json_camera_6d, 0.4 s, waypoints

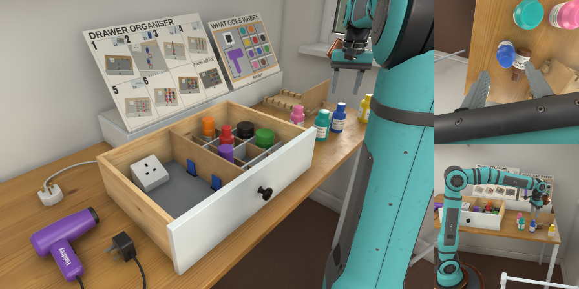R 411 -178 906, 3 85 53, -96 -12 24, 55. Base. Camera 500, -4 -85 -53
{"arm": {"position": [0.411, -0.178, 0.906], "rotation": [-0.269, 0.517, -0.813, -0.963, -0.119, 0.242], "gripper": 0.055}, "base": [0.000, 0.000, 0.000]}

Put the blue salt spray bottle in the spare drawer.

{"arm": {"position": [0.412, -0.166, 0.912], "rotation": [-0.268, 0.521, -0.811, -0.963, -0.116, 0.244], "gripper": 0.055}, "base": [0.000, 0.000, 0.000]}
